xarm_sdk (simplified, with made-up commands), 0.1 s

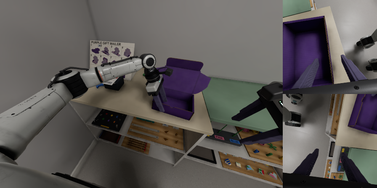R 395 -270 1022, 17 0 -98, 98 0 17, 70. L 528 -7 928, -5 -42 -91, -99 13 0, 70. Base. Head 15 42. Camera 151 21 1329, 72 19 -67, 26 -97 0
right.set_servo_cartesian([395.4, -270.4, 1022.3, 170.0, -0.1, 89.8])
right.set_gripper_position(467)
left.set_servo_cartesian([528.5, -6.8, 927.6, -179.9, -24.9, -97.4])
left.set_gripper_position(467)
base.move(0.0, 0.0, 0.0)
head.move(15.0, 41.9)

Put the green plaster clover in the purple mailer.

right.set_servo_cartesian([395.1, -270.3, 1022.2, 170.0, 0.0, 89.8])
left.set_servo_cartesian([536.7, 18.8, 961.2, -178.7, -23.0, -100.3])
head.move(14.9, 41.9)
